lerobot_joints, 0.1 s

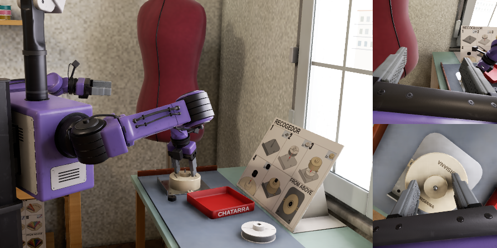R joints 108 28 61 94 73 66 30, 581 -82 771, 31 10 -95, 30 -95 0, 58. L joints 79 105 110 132 -36 -14 134, 499 281 1044, 81 -59 -7, -59 -80 -12, 94. Torso joints 592. Base. Camera -565 -1204 1313, 70 68 -22, 70 -71 2
{"right_j1.pos": 108.1, "right_j2.pos": 27.8, "right_j3.pos": 61.2, "right_j4.pos": 93.5, "right_j5.pos": 73.1, "right_j6.pos": 65.9, "right_j7.pos": 29.9, "right_grip.pos": 61, "left_j1.pos": 78.8, "left_j2.pos": 105.3, "left_j3.pos": 110.1, "left_j4.pos": 132.3, "left_j5.pos": -35.7, "left_j6.pos": -13.9, "left_j7.pos": 134.3, "left_grip.pos": 100, "t1.pos": 591.7, "forward.pos": 0.0, "left.pos": 0.0, "turn_left.pos": 0.0}

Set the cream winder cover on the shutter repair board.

{"right_j1.pos": 108.1, "right_j2.pos": 27.8, "right_j3.pos": 61.2, "right_j4.pos": 93.5, "right_j5.pos": 73.1, "right_j6.pos": 66.0, "right_j7.pos": 29.9, "right_grip.pos": 20, "left_j1.pos": 78.8, "left_j2.pos": 105.3, "left_j3.pos": 110.1, "left_j4.pos": 132.3, "left_j5.pos": -35.6, "left_j6.pos": -13.9, "left_j7.pos": 134.3, "left_grip.pos": 100, "t1.pos": 591.7, "forward.pos": 0.1, "left.pos": 0.0, "turn_left.pos": 0.0}
